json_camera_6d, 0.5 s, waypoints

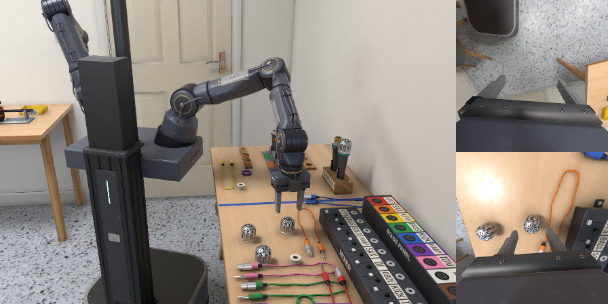R 190 173 1262, 0 92 39, 97 -8 21, 60. L -681 -314 1918, 0 92 38, -96 -10 24, 110. Base. Camera 734, 0 -92 -38
{"right": {"position": [0.190, 0.173, 1.262], "rotation": [-0.228, -0.377, 0.898, 0.974, -0.084, 0.212], "gripper": 0.060}, "left": {"position": [-0.681, -0.314, 1.918], "rotation": [-0.265, 0.369, -0.891, -0.964, -0.102, 0.245], "gripper": 0.110}, "base": [0.000, 0.000, 0.000]}

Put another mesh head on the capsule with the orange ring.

{"right": {"position": [0.190, 0.237, 1.287], "rotation": [-0.228, -0.377, 0.898, 0.974, -0.084, 0.212], "gripper": 0.060}, "left": {"position": [-0.681, -0.314, 1.918], "rotation": [-0.265, 0.369, -0.891, -0.964, -0.101, 0.245], "gripper": 0.110}, "base": [0.000, 0.000, 0.000]}
